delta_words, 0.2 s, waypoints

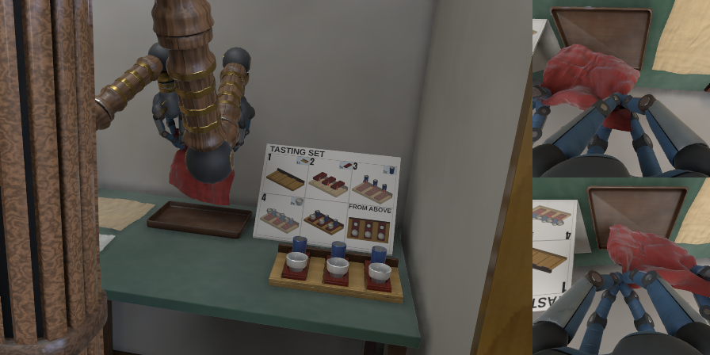R -91 362 1540, -5 95 31, -56 -28 78, 0, tips 0 -9 178, 13 4 179, -4 10 178, -13 0 180. L -253 362 1569, 14 95 28, -79 28 -55, 0, tips 0 8 179, 10 1 183, -1 -11 180, -10 -1 181. Base. Camera 617, 2 28 96, 100 -6 0

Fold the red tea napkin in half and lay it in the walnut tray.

R right 3 down 3 away 20 tipaway 3 cw 1 tipright 1t500527481i462496469m505463471r543500467 L right 1 down 3 away 19 tipaway 3 tipright 1t500472479i451499462m501543466r544501463 B500500500
